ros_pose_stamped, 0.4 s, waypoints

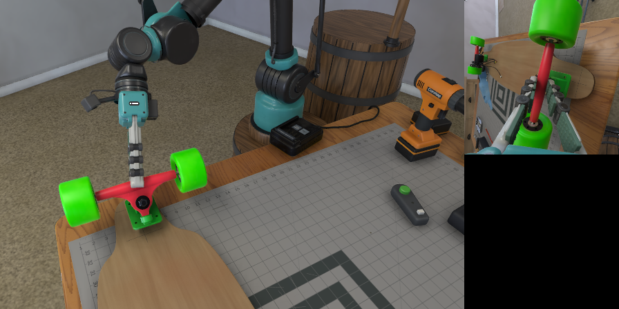R 837 88 126, 45 56 -70, -24 -68 -69, 19. Camera 1070 570 598, -56 -54 -63, -70 72 1
pose: {position: {x: 0.8371, y: 0.0881, z: 0.1255}, orientation: {x: -0.900, y: 0.200, z: -0.173, w: 0.347}}
gripper: {position: 0.0192}

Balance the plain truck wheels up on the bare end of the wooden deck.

pose: {position: {x: 0.8435, y: 0.0773, z: 0.1136}, orientation: {x: -0.901, y: 0.197, z: -0.175, w: 0.345}}
gripper: {position: 0.0003}
